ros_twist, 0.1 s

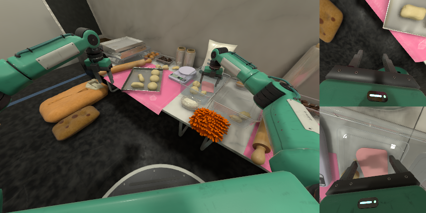R 755 -447 18, -1 0 -100, -45 -89 1, 97. L 687 228 137, 0 -1 -100, -21 -98 1, 60. Camera 134 -10 471, 69 -8 -72, -12 -99 0

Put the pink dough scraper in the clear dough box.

right_twist: {linear: {x: 0.000, y: 0.000, z: 0.091}, angular: {x: 0.00, y: 0.00, z: 0.00}}
right_gripper: {position: 0.097}
left_twist: {linear: {x: 0.000, y: 0.000, z: 0.000}, angular: {x: 0.00, y: 0.00, z: 0.00}}
left_gripper: {position: 0.060}
